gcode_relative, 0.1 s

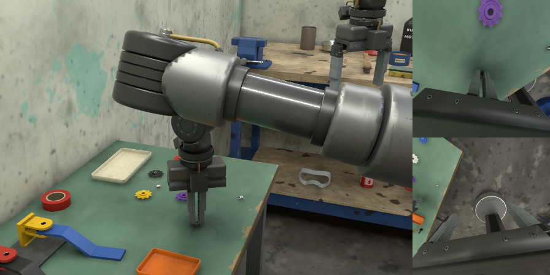R 455 47 266, 0 0 -100, 0 -100 0, 110. L 483 405 19, -4 1 -100, -27 -96 0, 8. Camera -227 740 523, 82 -41 -39, -44 -90 1

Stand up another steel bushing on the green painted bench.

T2 G91 G1 X0.4 Y0.0 Z-1.2 A1.1 B2.3 C0.0 S7.0
